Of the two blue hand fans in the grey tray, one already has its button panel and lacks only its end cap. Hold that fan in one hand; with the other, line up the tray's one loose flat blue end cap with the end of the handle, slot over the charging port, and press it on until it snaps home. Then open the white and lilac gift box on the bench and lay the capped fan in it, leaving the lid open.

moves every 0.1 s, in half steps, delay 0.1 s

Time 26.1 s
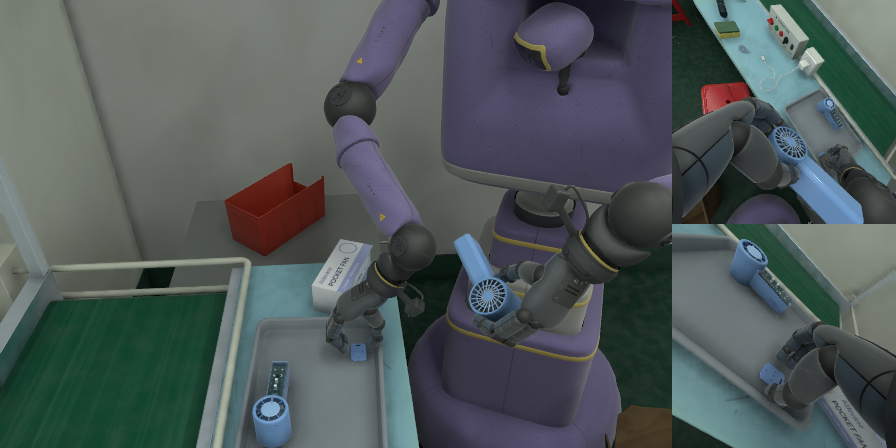C535 R503681420506600500400506499034t517516605i526565606m507565606e503607488 L546628385448557563532444577046t510488605i526426607m507426607e640593418

R503512503
R501508501
hold
R503502503500500497500
hold
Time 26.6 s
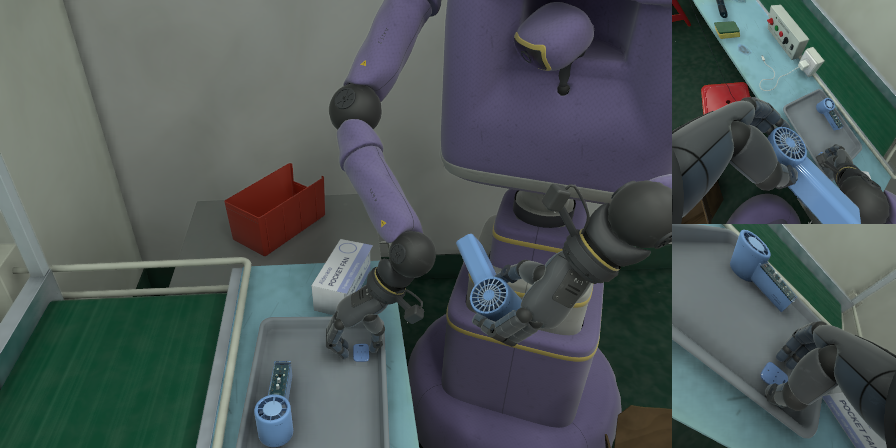C535 R503684420505600500400505499033t517515605i526564606m507564606e505608488 L546628386448557563532444577046t509488604i526426607m507426607e640593418

Ri500501501m500501501
R503502503500500500500
R504500501501500507500
R504496501501500513500
R504496501499500510500
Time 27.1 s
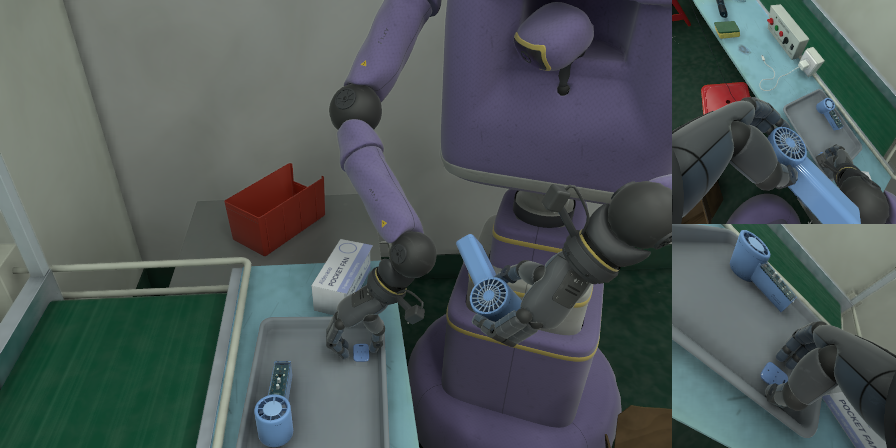C535 R503684420504600500400504499033t517516605i526565607m507565607e506608487 L546628386448557563532444577046t509488604i526426607m507426607e640593418

hold
hold
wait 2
Rt499500501
R500496503
hold
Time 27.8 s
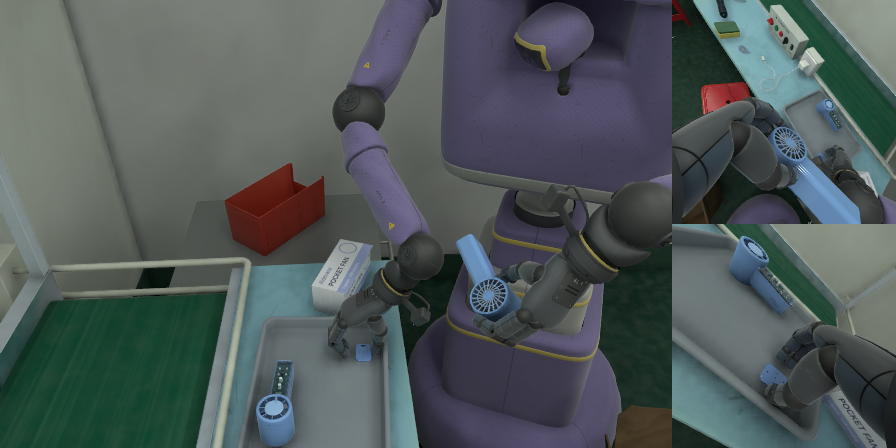C535 R503684420499600500400499500035t517515606i526565607m507565607e507608487 L546628385448557563532444577046t509488604i526426607m507426607e640593418

R500496503 Lt503472494m501512499
Rt500500499
hold
hold
Rt500505500i500494500m500494500
hold
